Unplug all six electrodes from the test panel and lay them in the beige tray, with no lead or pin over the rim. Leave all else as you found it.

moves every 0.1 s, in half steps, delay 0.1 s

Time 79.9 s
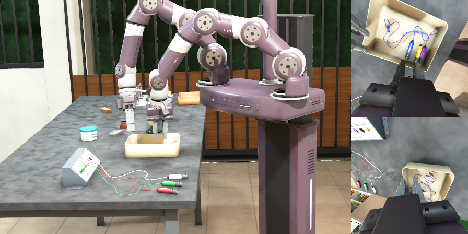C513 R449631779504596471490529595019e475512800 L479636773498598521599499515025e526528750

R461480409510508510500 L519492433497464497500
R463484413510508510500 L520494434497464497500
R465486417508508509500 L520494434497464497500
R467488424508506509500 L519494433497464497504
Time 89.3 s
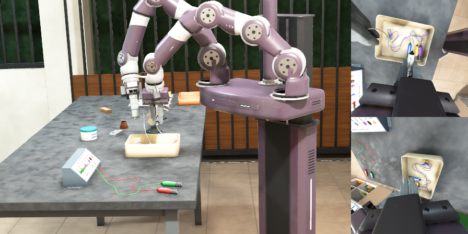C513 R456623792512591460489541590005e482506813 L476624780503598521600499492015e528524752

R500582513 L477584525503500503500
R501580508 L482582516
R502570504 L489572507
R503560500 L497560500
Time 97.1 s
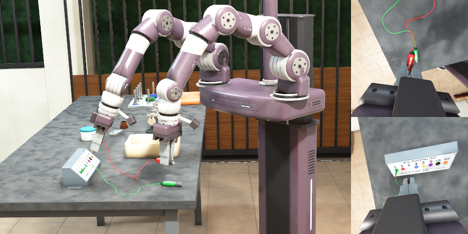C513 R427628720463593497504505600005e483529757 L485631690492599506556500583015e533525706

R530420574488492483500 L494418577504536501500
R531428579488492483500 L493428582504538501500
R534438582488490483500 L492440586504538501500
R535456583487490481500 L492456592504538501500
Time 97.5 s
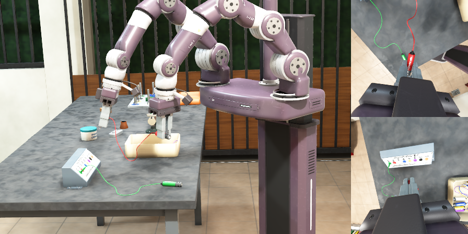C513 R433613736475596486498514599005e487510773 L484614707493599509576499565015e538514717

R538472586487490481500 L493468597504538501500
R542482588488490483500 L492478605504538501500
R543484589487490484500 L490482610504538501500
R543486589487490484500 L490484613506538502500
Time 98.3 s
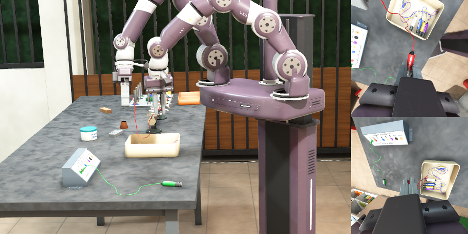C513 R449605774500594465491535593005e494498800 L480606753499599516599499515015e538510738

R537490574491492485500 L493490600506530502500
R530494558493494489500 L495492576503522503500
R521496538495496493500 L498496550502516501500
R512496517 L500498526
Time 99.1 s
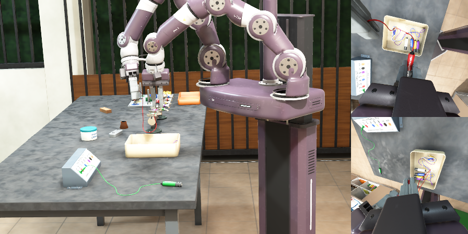C513 R456603789511591459489542590005e494497810 L478604773501598519600500493015e535514748

hold
hold
R503514503 L502512504
R502530504501500498500 L500532510
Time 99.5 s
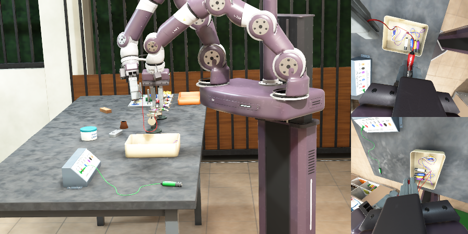C513 R456603790511591459489542590005e494497811 L478604774501598519600500493015e535514748

R499552507 L496554517503502500500
R498566509 L494570523
R500574513 L490578525503500503500
R501576514 L487580525503500503500
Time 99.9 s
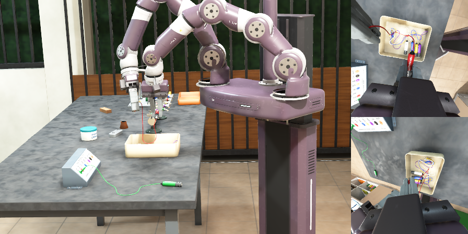C513 R456616791512590459489542590005e486503812 L476617778503598520600499492015e531520751

R500578516 L476580529504500501500
R500580516 L463580532504500501500
R501580511 L465582523
R501576506 L474580513
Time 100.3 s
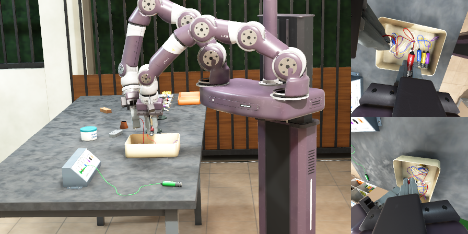C513 R456634794512590459489542590005e475515815 L470635784503598522600499491015e523536755

R503564503 L485568503
R504552501 L494554501
R503538500 L506538499
R502526501 L511524499
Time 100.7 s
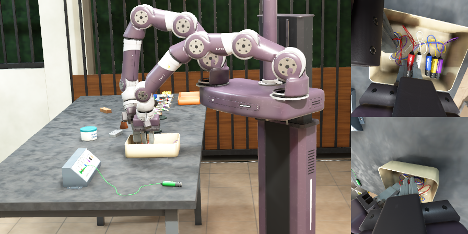C513 R456647795512591460489542590005e468526817 L467649785502597522600499492015e518550756

R502512501 L511510499
hold
hold
hold
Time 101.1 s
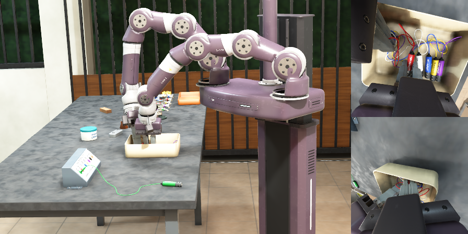C513 R456650795512591460489541590005e466530817 L468651785502597522600500492015e518551757

hold
hold
R503498497 L503498497
hold
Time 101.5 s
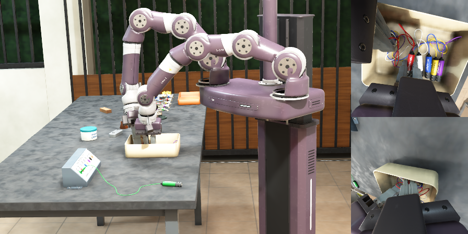C513 R456650795512591460489541590005e466530817 L468651785502597522600500492015e518551757

hold
hold
R503498500500498500514 L503498500500500500510
L503498500500500500507
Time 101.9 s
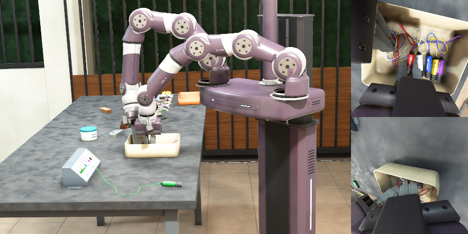C513 R456650795512591460489541590005e466530817 L468651785502597522600500492016e518551756

hold
hold
hold
hold
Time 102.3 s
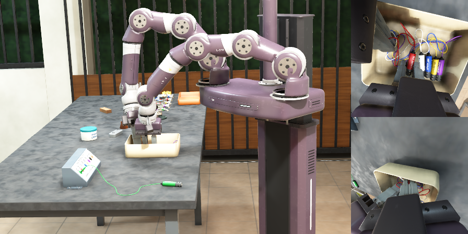C513 R456650795512591460489541590013e466530817 L468651785502597522600500492022e518551756

R503494500 L503494500
R503480500 L503478500
R501462498 L504458498500498500500
R503446497 L505442497
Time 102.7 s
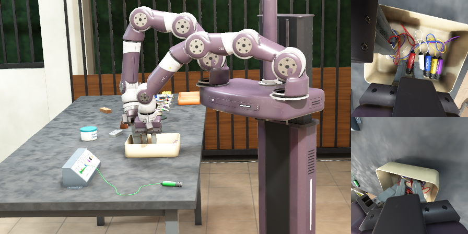C513 R456648795512591460489541590019e467528816 L468648785502597522600500492022e518550756

R502438494 L504436495500496500500
R498446483502502501500 L504452488500492500500
R491458467503502503500 L508472478498490499503
R478468441507502504500 L511484458498484499500
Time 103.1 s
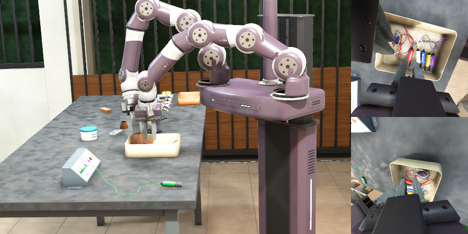C513 R454635791510592461489540591019e473517812 L469637782501598522600500498025e521539754

R469472418511504506500 L515488440498478499500
R466476403511506509500 L519490430498474499500
R466478400511508509500 L521490424497472497504
R464480401511508509500 L522492422497470497500
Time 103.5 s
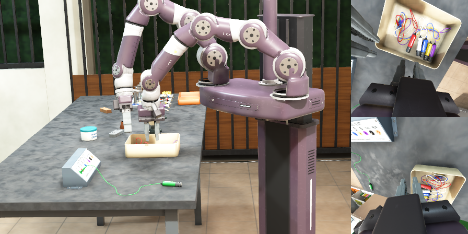C513 R448631774505595468490532594019e475514801 L472635770498598521599499514029e523534749

R463484400512506510500 L523494421497470497503
R461486399512506510500 L524496414495468496500
R463486400512508510500 L523494408495466496500
R465488407511508512500 L526494405495464496500
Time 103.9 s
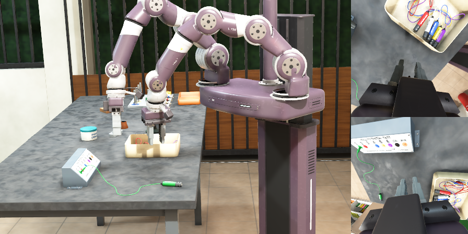C513 R440628753498597478493522597019e477514785 L476634752495598519593498536032e526528740

R467492414511508512500 L526494405497462497504
R473496426510506510500 L525496407496462499500
R477498437508506512500 L523498408494464498500
R476502441507506514500 L524498411495464496500
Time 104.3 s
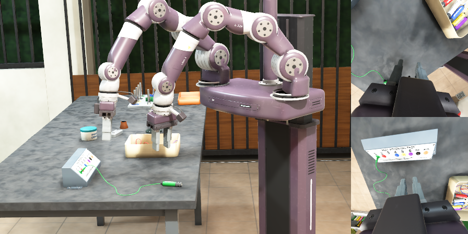C513 R433627735490599487497513599019e478519772 L481634731492599515579497561036e529524729

R475508439507506516500 L524496414495462496500
R475512436508508519500 L522498420495462496500
R473514434509508520500 L520502426495462496503
R474516440509506520500 L520510431495464496500
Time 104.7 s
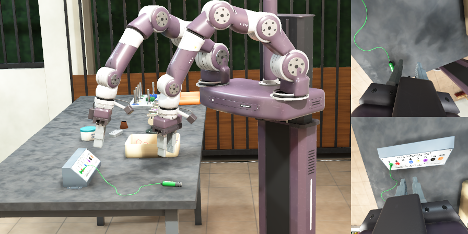C513 R428629722478597494501507600019e479526763 L485633713491599510559497581036e532522720

R475518446506506521500 L518518437496464499500
R480516452505506519500 L517526441496462499500
R482516459505506519500 L516528446495464496503
R486512470504504514500 L513524456497472497503
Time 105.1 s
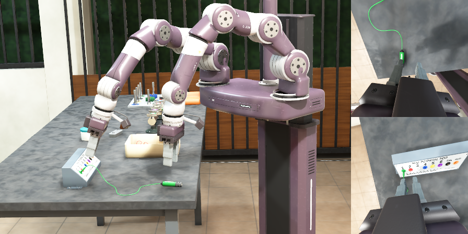C513 R423633710465594500506502600019e481537753 L488638700491599505535498594039e532524712

R492508481502502510500 L508518468496478499500
R498504490 L506510487497488500500
R500500500500500503500 L503502497
R500498503
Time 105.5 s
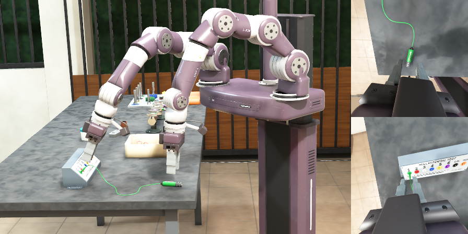C513 R421635706460591503507500600019e482543749 L490642694491600502522500598039e532528709

L502498501
hold
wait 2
R502498504 L500498503
hold
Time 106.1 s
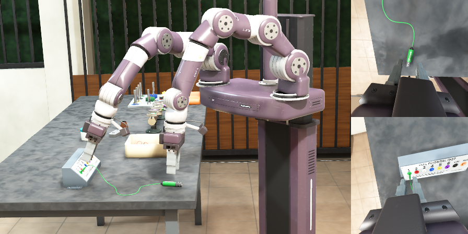C513 R421635706459591503507500600019e482543749 L490642694491600502522500597039e532528709

hold
hold
R495514503 L502518501498502499500
R489528504 L500536503
R486536504 L499544502
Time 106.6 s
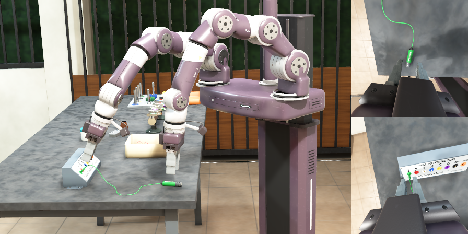C513 R420637707459591503507500600019e480546749 L490644695492600502523500597039e530531709

R487538503 L500542500
R492532501 L504532501500500500500
R496520502 L503522503500500500489
R499508502 L502512501
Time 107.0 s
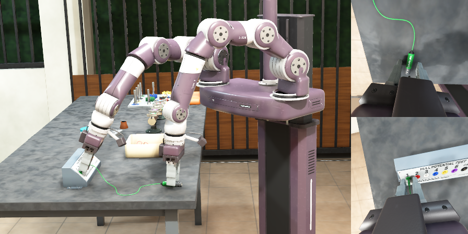C513 R417644707460591503507500600019e479552749 L489652694492600502523500597039e528536708

R500504503
hold
hold
R502498501500500500481 L502498501500500500480
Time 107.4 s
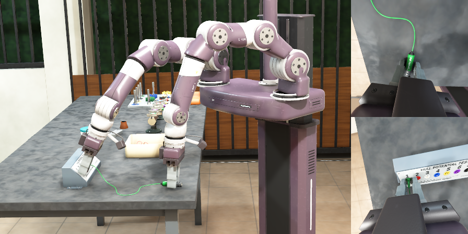C513 R417646707459591503507500600019e478553749 L489654694492600502523500597028e527537707

hold
hold
hold
hold
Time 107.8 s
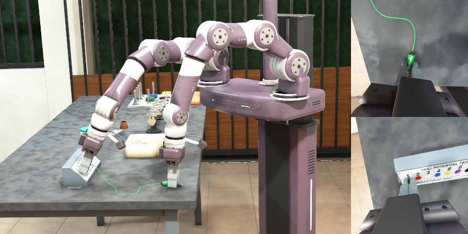C513 R417646707459591503507500600005e478553749 L489654694492600502523500597015e527537707

hold
R505496504 L502490501
R510490503 L502478501
R522478502 L501464506500504500500
R533464504 L500452513502508501500
